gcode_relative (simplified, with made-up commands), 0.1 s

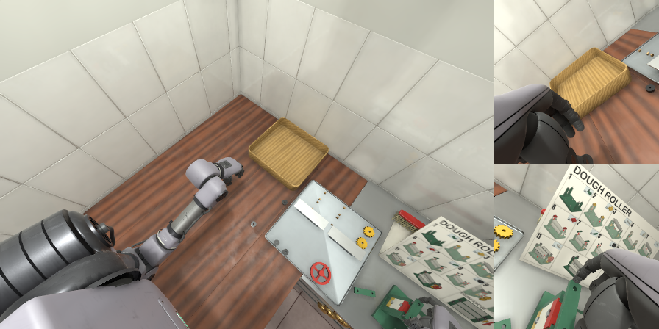R 480 -462 159, 0 -2 -100, 97 -24 1, 53, tips 15 0 124, 25 91 126, 5 45 62, -12 42 56, -28 40 50. L 390 290 217, 0 0 -100, -100 0 0, 32, tips 15 -24 124, 23 -70 126, 5 -70 125, -11 -40 66, -27 -38 59. Base. Head 43 63. Camera 206 43 939, 33 31 -89, 68 -73 0

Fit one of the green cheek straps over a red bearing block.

T1 G91 G1 X-0.2 Y-0.2 Z-2.0 A0.0 B0.0 C0.0 S37.3
T2 G91 G1 X0.0 Y0.0 Z0.0 A0.0 B0.0 C0.0 S31.4
